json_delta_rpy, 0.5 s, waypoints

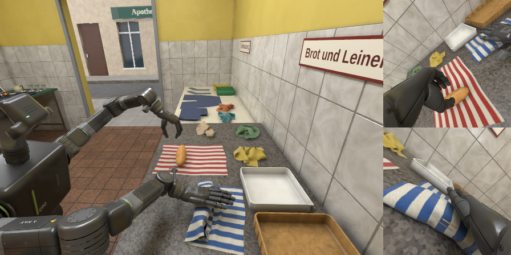R 708 2 2, 43 -5 -90, 89 -11 44, 30, tips 55 103 74, 27 143 97, 4 153 102, -18 145 97, -40 123 86. L 550 301 182, 0 0 -100, -100 9 0, 32, tips 15 -23 124, 21 -70 125, 4 -70 125, -13 -71 122, -28 -73 110. Base. Camera 635 -550 604, 2 91 -41, 100 -3 -3

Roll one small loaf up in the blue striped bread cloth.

{"right": {"position": {"x": -54.9, "y": 7.7, "z": 51.1}, "rotation": {"roll": 1.6, "pitch": 12.3, "yaw": -3.1}, "grip": 0.30, "thumb": {"thumb_x": 0.0, "thumb_y": 1.0, "thumb_z": 0.0}, "index": {"index_x": 0.0, "index_y": -0.4, "index_z": 0.6}, "middle": {"middle_x": -0.1, "middle_y": 0.1, "middle_z": 0.1}, "ring": {"ring_x": 0.0, "ring_y": -0.7, "ring_z": -0.1}, "little": {"little_x": 0.0, "little_y": 0.1, "little_z": -0.1}}, "left": {"position": {"x": -0.7, "y": 0.0, "z": 0.4}, "thumb": {"thumb_x": 0.1, "thumb_y": 0.2, "thumb_z": 0.0}, "index": {"index_x": 0.0, "index_y": -0.1, "index_z": 0.0}, "middle": {"middle_x": 0.0, "middle_y": -0.1, "middle_z": 0.0}, "ring": {"ring_x": 0.0, "ring_y": -0.1, "ring_z": 0.0}, "little": {"little_x": 0.1, "little_y": -0.2, "little_z": 0.0}}}
